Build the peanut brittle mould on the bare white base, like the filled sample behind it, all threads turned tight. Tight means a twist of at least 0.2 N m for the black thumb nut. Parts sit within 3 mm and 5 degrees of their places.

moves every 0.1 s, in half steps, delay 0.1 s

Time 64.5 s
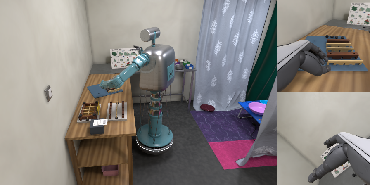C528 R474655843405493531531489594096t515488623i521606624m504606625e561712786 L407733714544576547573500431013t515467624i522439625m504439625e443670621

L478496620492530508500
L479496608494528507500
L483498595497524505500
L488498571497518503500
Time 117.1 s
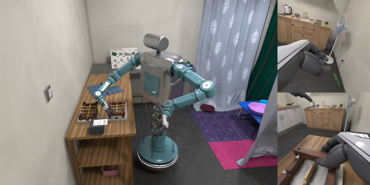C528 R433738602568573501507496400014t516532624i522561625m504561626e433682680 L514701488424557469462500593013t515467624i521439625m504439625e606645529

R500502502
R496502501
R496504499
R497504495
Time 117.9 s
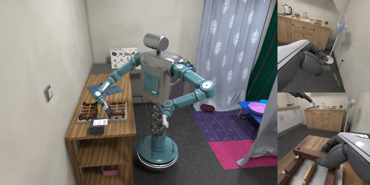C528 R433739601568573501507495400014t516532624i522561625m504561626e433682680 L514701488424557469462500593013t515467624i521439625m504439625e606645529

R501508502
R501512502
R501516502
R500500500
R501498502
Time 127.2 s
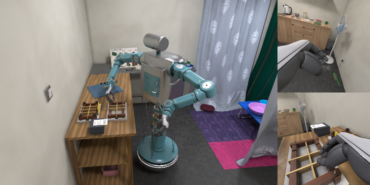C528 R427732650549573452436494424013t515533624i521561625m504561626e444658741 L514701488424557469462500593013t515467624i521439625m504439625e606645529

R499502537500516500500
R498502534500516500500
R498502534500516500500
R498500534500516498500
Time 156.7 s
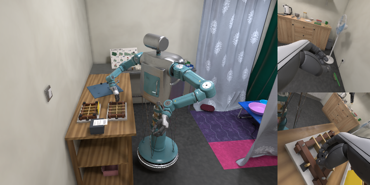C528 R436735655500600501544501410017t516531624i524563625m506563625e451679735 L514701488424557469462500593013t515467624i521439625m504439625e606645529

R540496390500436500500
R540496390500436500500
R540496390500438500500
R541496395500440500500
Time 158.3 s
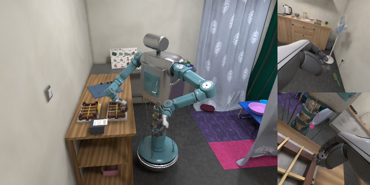C528 R454735605500600500600500491017t516531624i524563625m506563625e442691672 L514701488424557469462500593013t515467624i521439625m504439625e606645529

R500508500
R500510500
R500512500
R500512500
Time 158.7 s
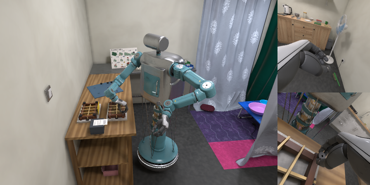C528 R454737605500600500600500491017t516531624i524563625m506563625e443691672 L514701488424557469462500593013t515467624i521439625m504439625e606645529

R500510500
R500510500
R500508500
hold
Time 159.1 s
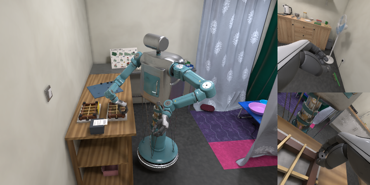C528 R454739605500600500600500491017t516531624i524563625m506563625e443692672 L514701488424557469462500593013t515467624i521439625m504439625e606645529

R500502500
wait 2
R500502500498510500500t501521493i498489497
R500502500498524500500i498489496
R500502500500542500500
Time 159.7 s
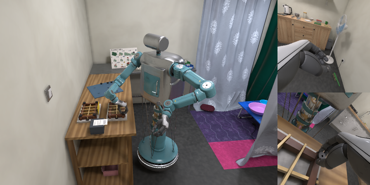C528 R454739605500600500599500488017t515531624i524562625m506563625e443692672 L514701488424557469462500593013t515467624i521439625m504439625e606645529

R502502500502560500500
R502502500500580500500
R502502500500594500500
R502502500500602500500
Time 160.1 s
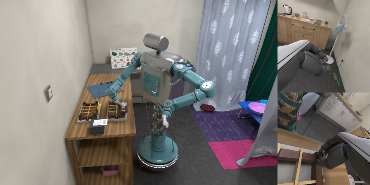C528 R454739605500600500591500458017t515530624i523562625m506563625e445696683 L514701488424557469462500593013t515467624i521439625m504439625e606645529

R500502500500604500500e553534567
R500502500498602500500
R502502500498602500500
R502502500500602500500e591546517
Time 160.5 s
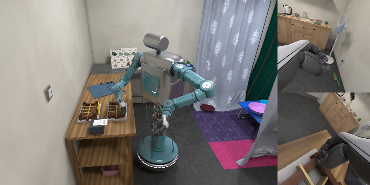C528 R455739605500600500541500409017t514530624i523562625m505563625e455703696 L514701488424557469462500593013t515467624i521439625m504439625e606645529

R500502498500604500500
R500502498500604500500
R502502500500604500500e598530465
R502502500502604500500t504522492e551514459
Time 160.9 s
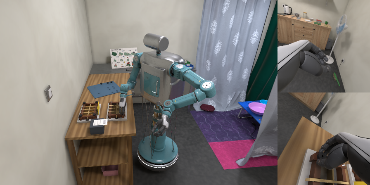C528 R455739605501600500463500407017t514530624i523562625m505563625e475712696 L514701488424557469462500593013t515467624i521439625m504439625e606645529

R502502500502600500500e507502454
R500502500500588502500e500500451
R500502500500570502500
R500502500500542500500
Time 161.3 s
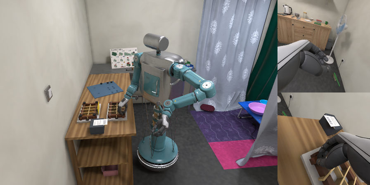C528 R455739605500600500412500452017t515531624i524563625m505564625e481713687 L514701488424557469462500593013t515467624i521439625m504439625e606645529

hold
hold
Rt502516495i499491497m500492497
R500500500t500505499i500497499m500497499
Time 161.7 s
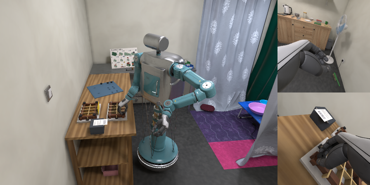C528 R455739605500600500405500469017t515531624i524563625m505564625e484714682 L514701488424557469462500593013t515467624i521439625m504439625e606645529

R500500500500498500500t500499500i500501500m500501500
R500500500500494500500t500499500
R502502500500480500500t500499500i499502500m500502500
R502500500500464500500t500498500i500502500m500502500e461494532
R500500500500436500500t500496500i500504500m500504500e429484552
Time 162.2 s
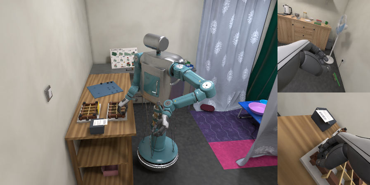C528 R455739605500600500407500463021t515529624i524565625m505565625e483714684 L514701488424557469462500593013t515467624i521439625m504439625e606645529

R498500500500412500500m500504500
R500500502500398500500i500502500
R500500502500392500500t500498500m500501500
R498498501499390498500m501499500
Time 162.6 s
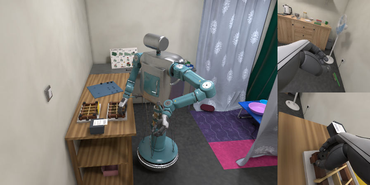C528 R455740605500600500441500419028t515526624i524568625m505570625e467709695 L514701488424557469462500593013t515467624i521439625m504439625e606645529

R496498501499390498500m501499500
R496498501499390498500i500501500
R496498499500390498500
R497498497500390498500
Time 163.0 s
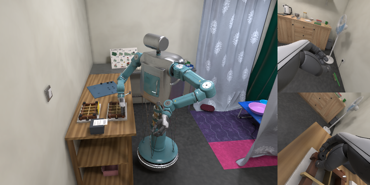C528 R455740605500600501515501401029t515525624i524569625m506569625e447696700 L514701488424557469462500593013t515467624i521439625m504439625e606645529

R497498497498390500500
R499498498499390498500
R500498498499392498500
R500498498500408500500
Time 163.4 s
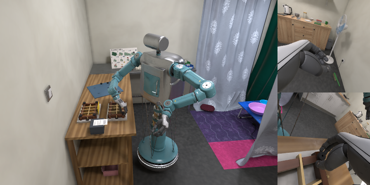C528 R454740605500600500580500440030t515524624i524569625m506569625e437688687 L514701488424557469462500593013t515467624i521439625m504439625e606645529

R500500498500430500500
R500500498500460500500
R500500500500484500500
hold
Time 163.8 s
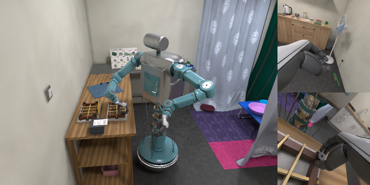C528 R454739605501600500599499488030t515524624i524569625m506569625e436685673 L514701488424557469462500593013t515467624i521439625m504439625e606645529

R500500500
hold
Rt500505500i500495500m500495500
hold
R500500500500502500500m500495500
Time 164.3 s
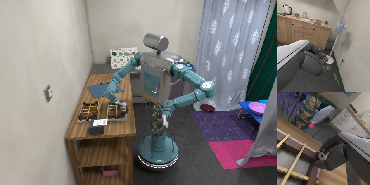C528 R454739605500600500599500489026t515526624i524567625m506567625e436685673 L514701488424557469462500593013t515467624i521439625m504439625e606645529

Rt500504500i500495500m500495500
R500500500500504500500t500499500i500495500m500495500
R500500500500506500500i500497500m500500499
R500502500500512500500t501509498i499497499m500497498
